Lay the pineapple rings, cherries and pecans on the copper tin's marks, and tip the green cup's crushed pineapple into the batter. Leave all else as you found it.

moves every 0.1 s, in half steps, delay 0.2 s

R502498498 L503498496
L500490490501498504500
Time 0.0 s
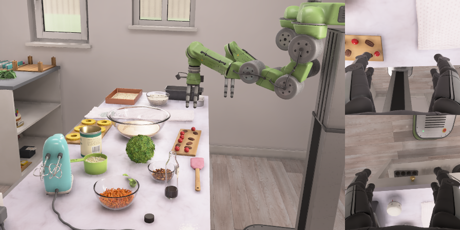C517 R588622766500600500485500401126t518426647i518574647m482574647r482426647e641587717 L530615685500600500515500599126t518574647i518426647m482426647r482574647e592567641

L498478477504496511500
L494458456509494524500
L489434433513490537500
L485418413513486547500
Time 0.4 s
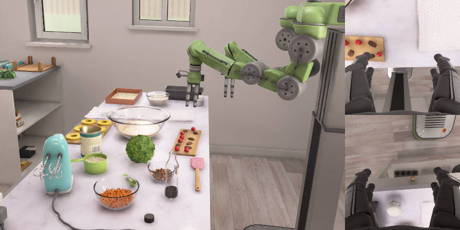C517 R588622766500600500485500401126t518426647i518574647m482574647r482426647e641587717 L529611681491600503513498599126t518574647i518426647m482426647r482574647e596569637

L481410400510482551500
L480408396506480550500
L476410395501478547500
L474416393496478542500
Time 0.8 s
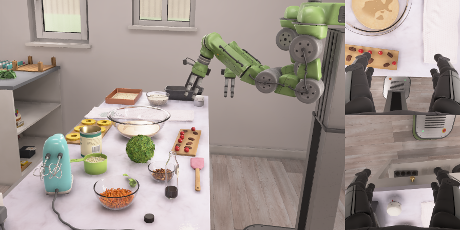C517 R588622766500600500485500401126t518426647i518574647m482574647r482426647e641587717 L524592661457590509503492600126t518574647i518426647m482426647r482574647e609576625

L473420391491476535500
L472426393488474528500
L474432397486474522500
L478446416487480514500
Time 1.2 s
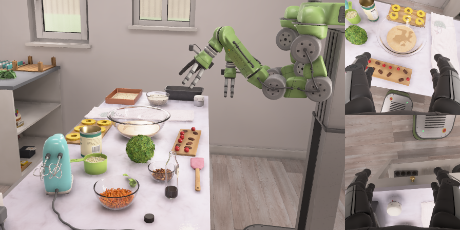C517 R588622766500600500485500401126t518426647i518574647m482574647r482426647e641587717 L517575639434575496488494599126t518574647i518426647m482426647r482574647e612579620

L485464442490486508500
L492480468495492505500
L499492485
hold
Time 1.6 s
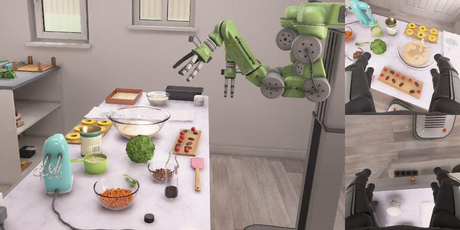C517 R588622766500600500485500401126t518426647i518574647m482574647r482426647e641587717 L513567626430570484478499597126t518574647i518426647m482426647r482574647e609577619

hold
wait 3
L504498499
hold
hold
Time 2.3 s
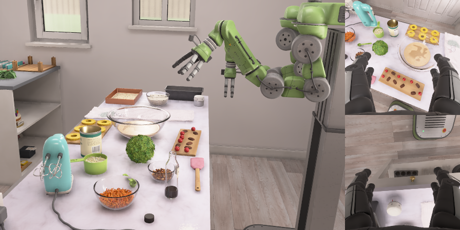C517 R588622766500600500485500401126t518426647i518574647m482574647r482426647e641587717 L513567625430569484477500597126t518574647i518426647m482426647r482574647e609578619

hold
B501500497
B505499490
B510498480
B515497470
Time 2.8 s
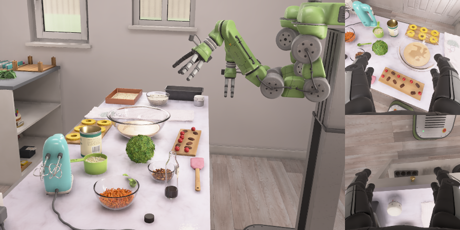C517 R589622766500600500484500401126t518426647i518574647m482574647r482426647e641587718 L513566627430569485478499598126t518574647i518426647m482426647r482574647e608578620

B519496461
B524494452
B528493444
B531492436
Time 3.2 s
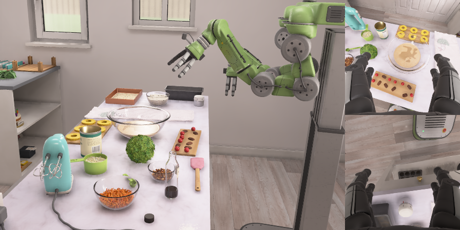C517 R594622777500600500473500404126t518426647i518574647m482574647r482426647e641587723 L503567646428569493489499599126t518574647i518426647m482426647r482574647e597578629

B533492430
B536491425
B538490421
B539489419
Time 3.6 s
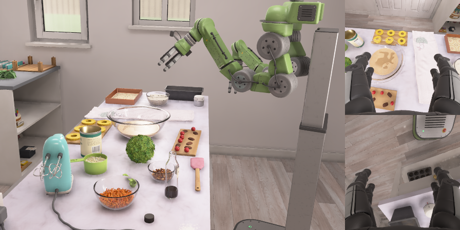C517 R606622794500600500454500411126t518426647i518574647m482574647r482426647e641587732 L491567685428569507509500600126t518574647i518426647m482426647r482574647e580578649

R502500500 B540489417
L504498501 B540489417
B540489418
B538490421
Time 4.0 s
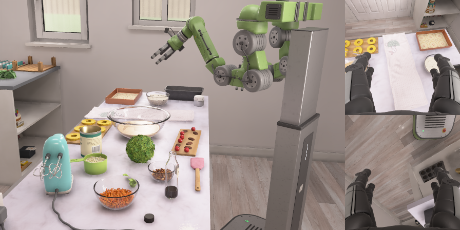C517 R625622812500600500434500425126t518426647i518574647m482574647r482426647e645587743 L487567734432570524533500594126t518574647i518426647m482426647r482574647e565578677

B537491424
B534491428
B532492434
B528493442
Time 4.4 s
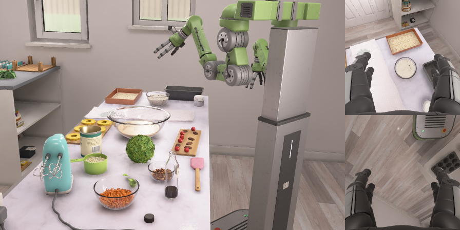C517 R647622824500600500419500441126t518426647i518574647m482574647r482426647e650587752 L494567778439569539553500585126t518574647i518426647m482426647r482574647e558578706

B524494450
B520495458
B516497467
B511498477
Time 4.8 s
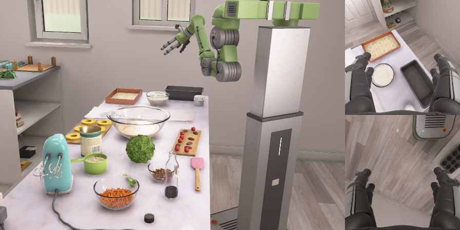C517 R663622829500600500411500454126t518426647i518574647m482574647r482426647e655587757 L505567807446570547566500576126t518574647i518426647m482426647r482574647e556578725

B506499487
hold
hold
hold
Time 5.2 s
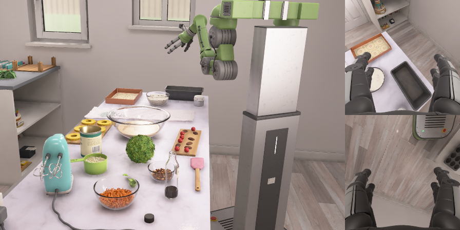C517 R668622830500600500409500458126t518426647i518574647m482574647r482426647e656587758 L509567815448569550569500572126t518574647i518426647m482426647r482574647e557578731

hold
hold
hold
hold
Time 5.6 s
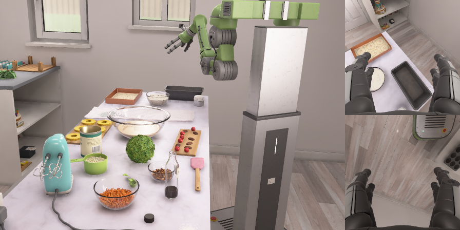C517 R667622829500600500409500458126t518426647i518574647m482574647r482426647e656587758 L509567815448569550569500572126t518574647i518426647m482426647r482574647e556578731

hold
hold
R501500496 L501502496
R500510498e500512502 L500510498e500512502
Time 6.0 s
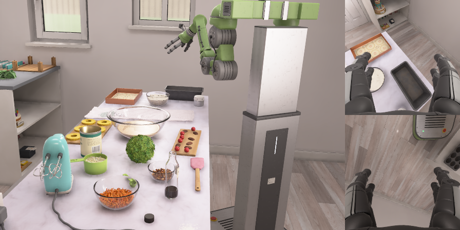C517 R667622829500600500409500458126t518426647i518574647m482574647r482426647e656587758 L509567815448569550569500572126t518574647i518426647m482426647r482574647e556578731

R500524500e500526502 L500524498e500524502
R498538500e500538500 L498538498e500538500
R498548498e500548500 L498548498e500546498
R501554496e500554500 L500554498e500552498
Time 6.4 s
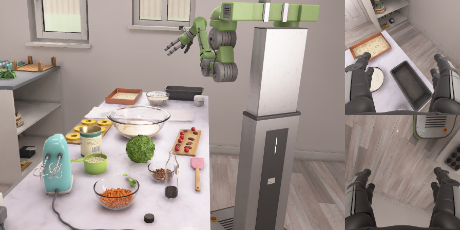C517 R667627830500600500409500458126t518426647i518574647m482574647r482426647e656592759 L509572815448569550569500572126t518574647i518426647m482426647r482574647e556582731

R501550496e500552500 L501550496e500550500
R500546498e500548500 L501548496e500548500
R500544498e500544500 L501544496e500544502
R500542498e500542500 L500542498e500542502
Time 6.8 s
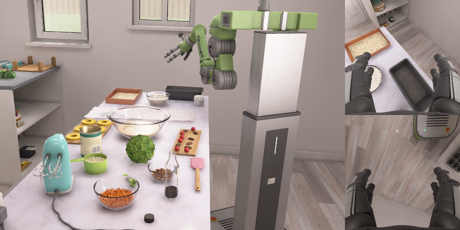C517 R667638829500600500409500458126t518426647i518574647m482574647r482426647e656603758 L509583815448569550569500572126t518574647i518426647m482426647r482574647e557593731

R500540498e500542500 L500538498e500540502
R500540498e500542502 L500542498e500542500
R500540498e500542502 L500540498e500542500
R500540498e500542500 L498540498e500542502
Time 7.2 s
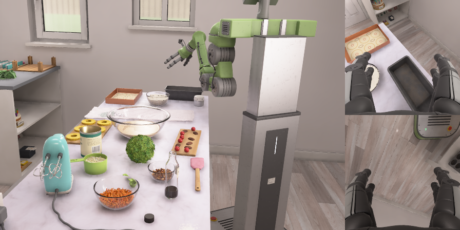C517 R667647830500600500409500458126t518426647i518574647m482574647r482426647e656612758 L509592815448569550569500572126t518574647i518426647m482426647r482574647e557602731

R500538498e500540500 L498538498e500540502
R498534498e500536500 L501536496e500538502
R498524498e502528502 L501524496e497530505
R500512498e502516502 L500510498e497516505
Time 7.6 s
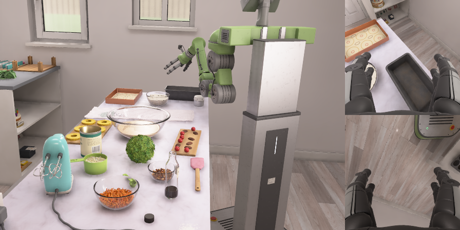C517 R667655830500600500409500458126t518426647i518574647m482574647r482426647e656620758 L509600815448569550569500572126t518574647i518426647m482426647r482574647e557611731

R500502498 Le500502502
Re502500502 Le500500500
hold
hold
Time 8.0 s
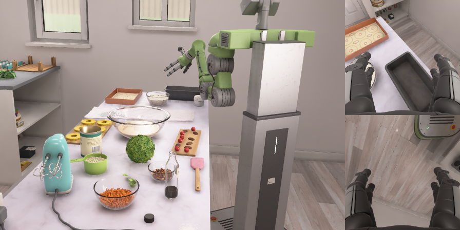C517 R667657829500600500409500458126t518426647i518574647m482574647r482426647e656622759 L509602815448569550569500572126t518574647i518426647m482426647r482574647e556613731

R499490504502492498500 L492500490503494496500t500498500i500502500m500502500r500498500
R498482512506482499500 L481500482507484493500t500492500i500508500m500508500r500492500e493512505
R495466526511466498500 L464500466514472489500t500488500i500512500m500512500r500488500
R493454535513452496500 L448500453520462483500t500489500i500511500m500511500r500489500
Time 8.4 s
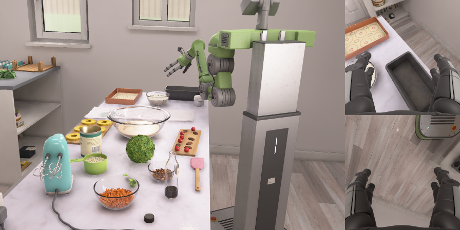C517 R667655831500600502412501453126t518426647i518574647m482574647r482426647e656621759 L507602814447570549565496576126t518571647i518429647m482429647r482571647e556614732

R492442541516442493500 L438502445522452480500t500492500i500511500m500511500r500489500e473530513
R491440543518438491500 L430504439524446480500t500494500i500511500m500511500r500489500
R491438545518436489500 L429504437528444481500t500495500i500511500m500511500r500489500
R491438543517436487500 L429502435528444481500t500495500i500511500m500511500r500489500
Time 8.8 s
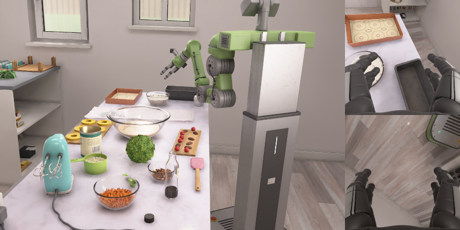C517 R666644840502599513437511423126t518426647i518574647m482574647r482426647e656618764 L494602803442570542536476590099t518558647i518444647m482444647r482556647e551619733

R491440537517436485500 L430502431528444483500t500493500i500511500m500511500r500489500
R489440535517436485500 L428502431528444483500t500492500i500511500m500511500r500489500
R488440530518438483500 L428506431529444485500t500491500i500512500m500512500r500488500
R488440528518438481500 L428506429529444487500t500491500i500512500m500512500r500488500
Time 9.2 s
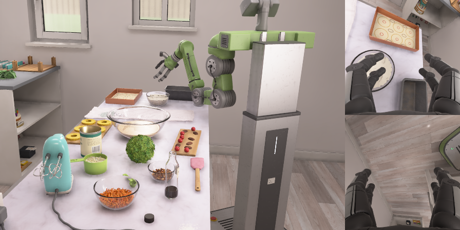C517 R664631849503597526481526405126t518426647i518574647m482574647r482426647e656615770 L479603789436570532494454589077t518550647i518457647m482457647r482543647e545621731

R487442524519438477500 L429506427529444489500t500491500i500512500m500512500r500488500
R488442520519440475500 L431504425531444490500t500492500i500512500m500512500r500488500
R489442514519440475500 L432506423532444492500t500489500i500506500m500506500r500494500
R488442510518442473500 L434508422532444492500t500488500i500505500m500505500r500495500
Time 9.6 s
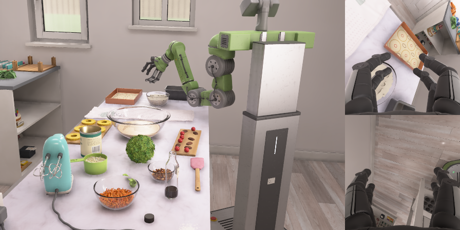C517 R661619855504592539528537411126t518426647i518574647m482574647r482426647e656613773 L463604774432571520456439566053t518539647i518471647m482471647r482529647e538622729

R489444506518442471500 L435508418532442494500t500488500
R487446504518442469500 L437510418532444494500t500492498i500515496m500515496r500485496
R488446500519444467500 L437510416531444496500t500498500i500501500m500501500r500499500
R489446496517446465500 L439510417533444498500t500499500
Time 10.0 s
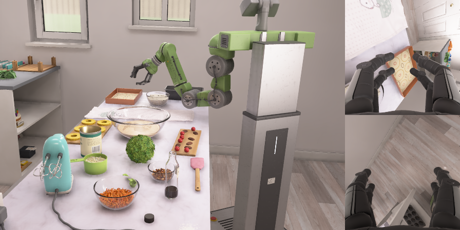C517 R658607858503585552569536438126t518426647i518574647m482574647r482426647e655612775 L449606757430571509433431527032t518526647i518478646m482478646r482522646e531624726

R489446492517446465500 L439512415533444500500
R490446490518448463500 L442512413533444500500
R490452488518452463500 L444514411535444501500
R492458488517458467500e496506507 L446514412534444503500e480502486
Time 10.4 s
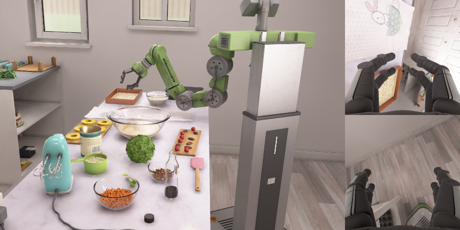C517 R655596857502577563595519474126t518426647i518574647m482574647r482426647e654612775 L436609739430572497430431481032t518525647i518476647m482476647r482524647e523625722

R496468491511470474500 L448516410534444505500
R499478496507480483500 L450516413533446507500
R500490498504490493500 L452516411533446507500
L452518411535446509500
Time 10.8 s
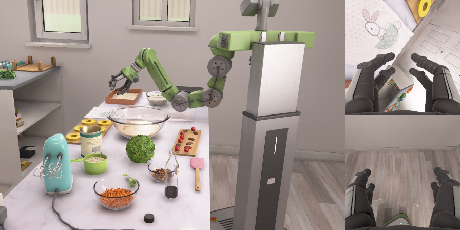C517 R654588855501571570600501499126t518426647i518574647m482574647r482426647e654612776 L424613720432572488448440439033t518525647i518476647m482476647r482524647e516625716

L454520411535446511500
L456522412535446511500
L458522412535446511500
L458522412534446513500
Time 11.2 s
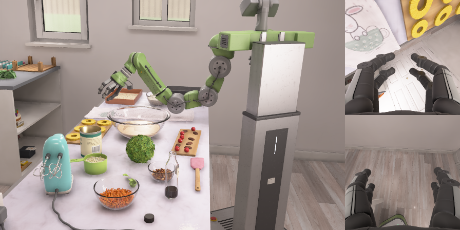C517 R654588855500571571600500500126t518426647i518574647m482574647r482426647e654612776 L413618701434572479481457412033t518525647i518476647m482476647r482524647e510626709

L458522414534446515500
L459522417534448515500
L463522421532452514500
L467520430528456514500
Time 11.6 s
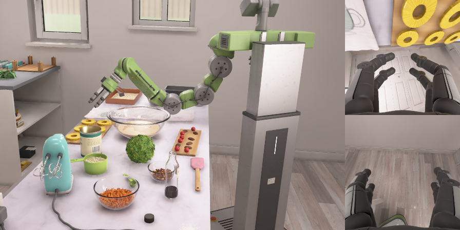C517 R654588855500571571600500500126t518426647i518574647m482574647r482426647e654612776 L404623683437573473521481404033t518525647i518476647m482476647r482524647e504624702

L476512448520468510500
L486506469513480509500
L496502487507490505500
hold
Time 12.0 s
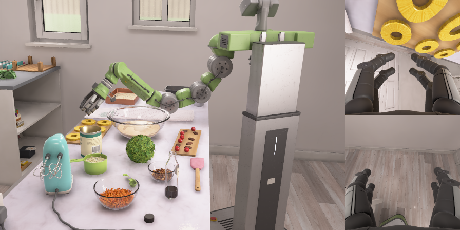C517 R653588855500571571600500500126t518426647i518574647m482574647r482426647e654612776 L397626671439573469544499410033t518525647i518476647m482476647r482524647e500622698

L502496498
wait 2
L502498500
R505498497 L504496501
L505496503
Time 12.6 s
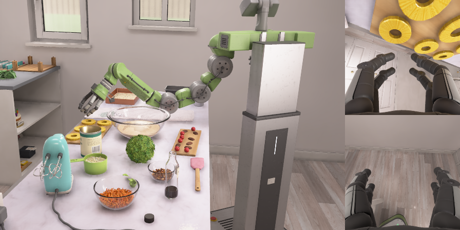C517 R654588855500571571600500500126t518426647i518574647m482574647r482426647e654612776 L397627671439573469546500411033t518525647i518476647m482476647r482524647e500622697

hold
R504500499
L502498498
hold
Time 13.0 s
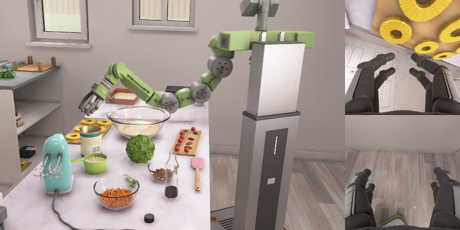C517 R654588855500571571600500500126t518426647i518574647m482574647r482426647e654612776 L398626671439573469546500411033t518525647i518476647m482476647r482524647e500622698

L505504497
L511512496
L515526495
L517540495
L515548497498500500500
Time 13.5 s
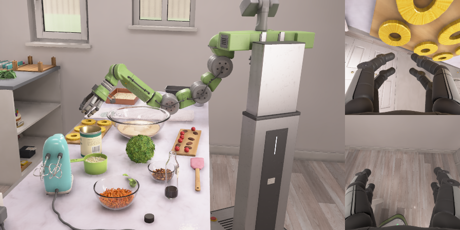C517 R654588855500571571600500500126t518426647i518574647m482574647r482426647e654612776 L399629671439573469546500411033t518525647i518476647m482476647r482524647e502624697

L509542498
L504532501
L502518498
L502508498
